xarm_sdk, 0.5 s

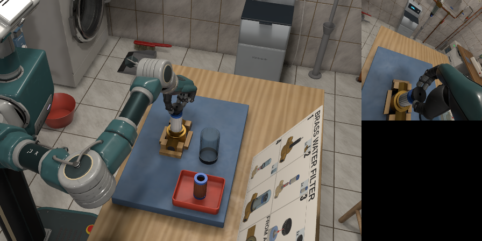R 490 93 176, 0 0 -100, 51 86 0, 29, tips 15 24 124, 24 67 125, 6 68 125, -10 43 56, -22 42 51. Camera 628 -849 1061, -9 70 -70, 99 15 1
arm.set_servo_cartesian([489.6, 93.0, 175.9, 179.8, 0.1, 149.5])
arm.set_gripper_position(258)
arm.move_thumb(15.0, 23.5, 124.1)
arm.move_index(23.7, 67.1, 125.0)
arm.move_middle(6.3, 68.2, 125.1)
arm.move_ring(-10.0, 43.3, 56.0)
arm.move_little(-21.9, 41.8, 50.9)

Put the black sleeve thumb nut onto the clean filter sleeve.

arm.set_servo_cartesian([489.8, 93.1, 168.9, 179.8, 0.1, 149.5])
arm.set_gripper_position(126)
arm.move_thumb(16.0, 42.3, 119.2)
arm.move_index(22.6, 59.7, 123.0)
arm.move_middle(6.0, 58.9, 121.9)
arm.move_ring(-10.2, 42.8, 55.7)
arm.move_little(-21.5, 41.7, 51.1)
